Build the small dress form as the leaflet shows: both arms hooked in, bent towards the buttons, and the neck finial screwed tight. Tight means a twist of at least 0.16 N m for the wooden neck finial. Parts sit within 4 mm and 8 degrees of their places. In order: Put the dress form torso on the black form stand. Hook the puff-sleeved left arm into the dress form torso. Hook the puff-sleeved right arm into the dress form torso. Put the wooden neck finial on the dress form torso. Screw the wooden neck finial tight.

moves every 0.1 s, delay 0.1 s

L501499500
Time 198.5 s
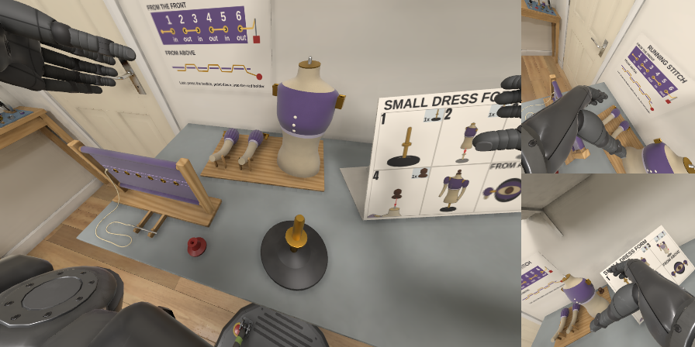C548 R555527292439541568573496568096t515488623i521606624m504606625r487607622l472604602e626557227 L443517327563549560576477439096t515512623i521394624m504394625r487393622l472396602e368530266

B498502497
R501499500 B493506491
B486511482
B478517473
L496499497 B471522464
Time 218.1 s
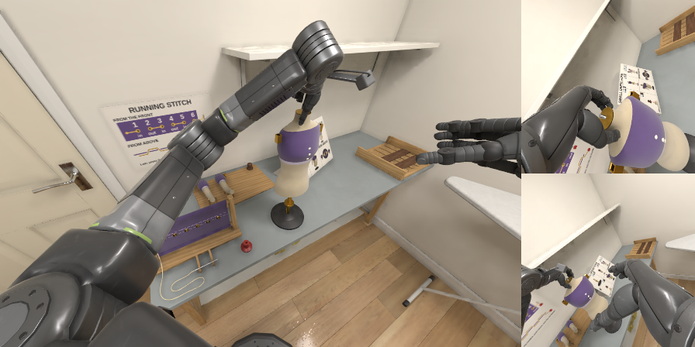C539 R564534312440541568574497568096t515488623i521606624m504606625r487607622l472604602e629563232 L530550383490595529464524410043t515484625i524426625m506425625r490457556l478459551e460553341

hold
L499499499
L498501499500499501500
L498503499
L498503499
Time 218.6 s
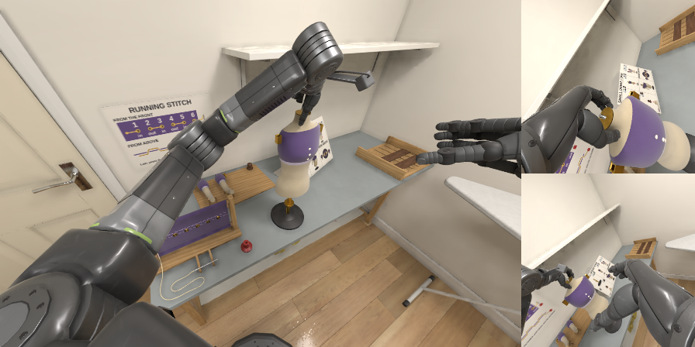C539 R564534312440541568574497568096t515488623i521606624m504606625r487607622l472604602e629563233 L530551384489595529465524409043t515484625i524426625m506425625r490457556l478459551e460553341

L498503499
L498503499
L499503499
L499502499
L499502499
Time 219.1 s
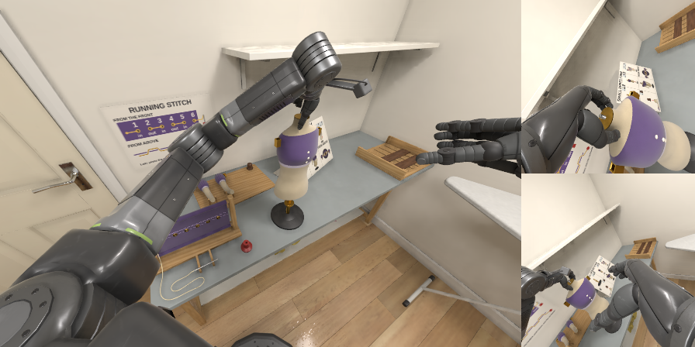C539 R564534312440541568574497568096t515488623i521606624m504606625r487607622l472604602e629563232 L530554384489595529465523409043t515484625i524426625m506425625r490457556l478459551e460555341

L498502499
hold
hold
L499497498t504462488
hold
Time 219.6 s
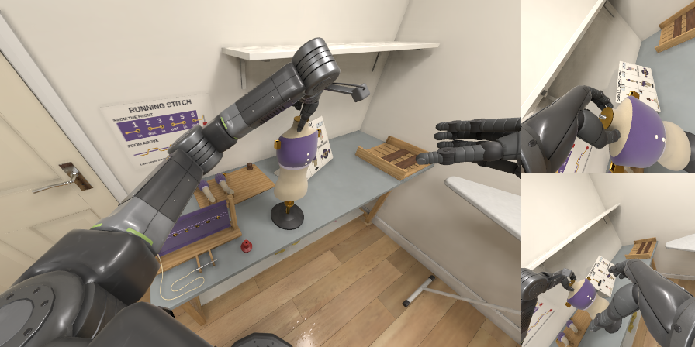C539 R564534312440541568574497568096t515488623i521606624m504606625r487607622l472604602e629563232 L530556384489595529465523409043t515484625i524426625m506425625r490457556l478459551e459556341

hold
L499504499
L499512499
L498521499
L498525499
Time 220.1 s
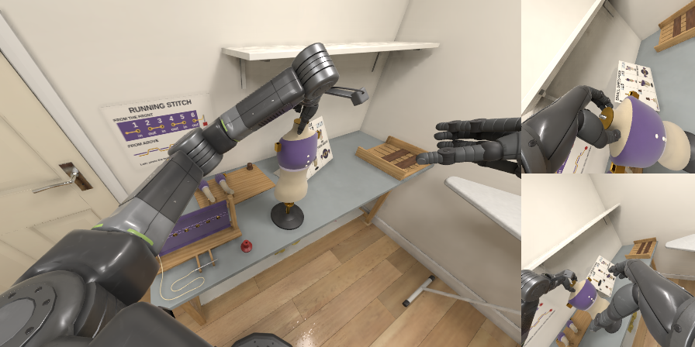C539 R564534312440541568574497568096t515488623i521606624m504606625r487607622l472604602e629563233 L530559384489595529465523409043t516484625i524426625m506425625r490457556l478459551e459558341

L499525499
L499522498
L499516498
L499510499
L499507499t501462488e497504500
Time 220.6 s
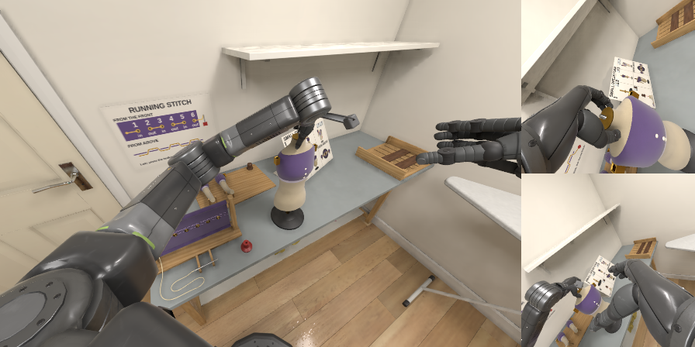C539 R564534312440541568574497568096t515488623i521606624m504606625r487607622l472604602e629563232 L530571384489595529465523409043t516484625i524426625m506425625r490457556l478459551e456566341

L499505499e497503500
L499502498e498502500
L499500498e499501500
Le500501500
hold
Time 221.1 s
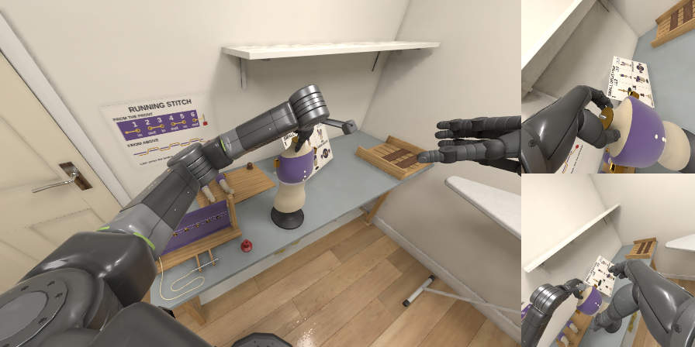C539 R564533312440541568574497568096t515488623i521606624m504606625r487607622l472604602e629563233 L530574384489595529465524409043t515484625i524426625m506425625r490457556l478459551e455567341

hold
L499498499
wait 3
L498499499t501476495i498511498m500511497
Lt500496500i500502500m500502500
Lt500501500i500499500m500499500
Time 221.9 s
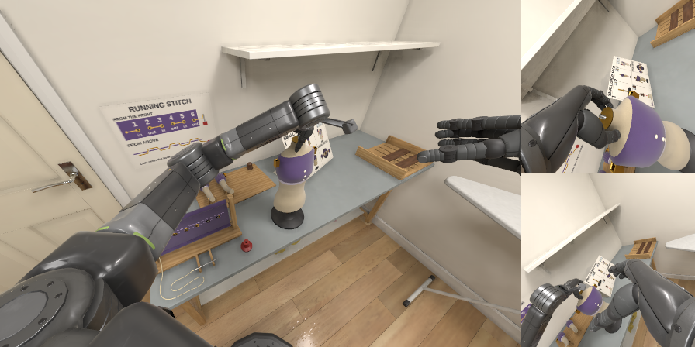C539 R564533312439541568574497568096t515488623i521606624m504606625r487607622l472604602e629563233 L530573384489595529465524409044t515484625i524426625m506424625r490457556l478459551e455567341

Lt500501500i500499500m500499500
Lt500501500i500498500m500498500
Lt500502500i500498500m500498500
Lt500507499i500493500m500493500r500502502l500501501
Lt500509500i500487500m500488500r500501504l500501503
Lt500506500i500490500m500490500r500503504l501503504
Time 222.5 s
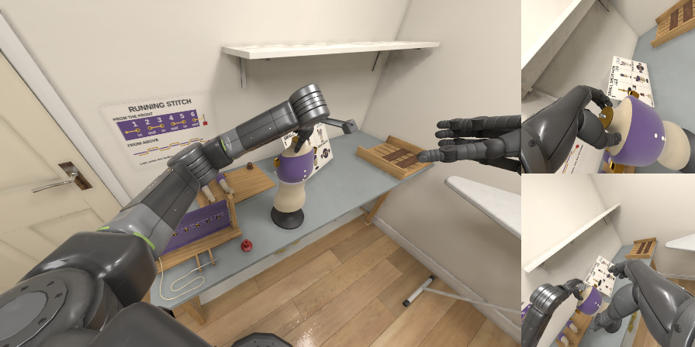C539 R564533312440541568574497568096t515488623i521606624m504606625r487607622l472604602e629563233 L530573384489595529465524409057t515491624i524419626m506418626r490458557l478459551e455567341

Li500496500m500496500r500501506l501501505
L499496499t500499500m500501500l500500504
L499489498r500500504l500500502
L493481499501501500500l500500502
L480478503504503502500r500500502
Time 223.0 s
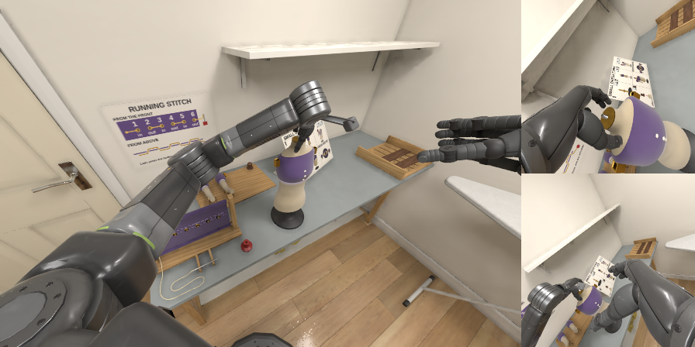C539 R564533312440541568574497567096t515488623i521606624m504606625r487607622l472604602e629563233 L530571383489595529465524409067t515494625i524413626m506412626r490460564l479461557e456566341

L466485508506505504500l500500502
L456502514508507505500
L451518518509508506500
L451526518508508506500e443514490
L451526518506509506500
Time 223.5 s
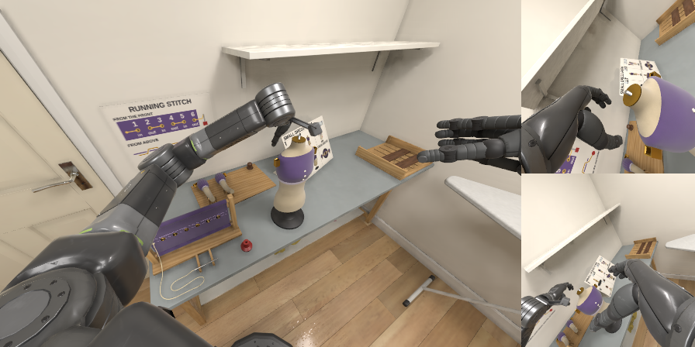C539 R564533312439541568574497568096t515488623i521606624m504606625r487607622l472604602e629563233 L511571390485589542453531418067t515494625i524413626m506412626r490460566l478461559e439568341

L452526517505510506500
L452527516503510506500
L452528516501511505500
L452528516500511505500
L452529516499511505500
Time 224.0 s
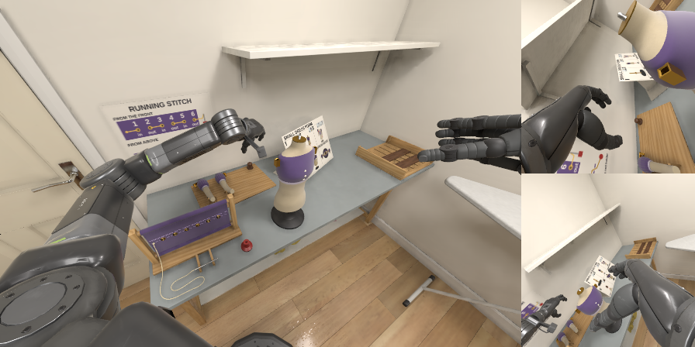C539 R564533312439541568574497568096t515488623i521606624m504606625r487607622l472604602e630563233 L486585400485585550435530430067t515494625i524413626m506412626r490460566l478461559e410572331

L453529514497511505500
L454530513496510504500
L455532511496509503500
L456535509496507502500
L456536508495506501500
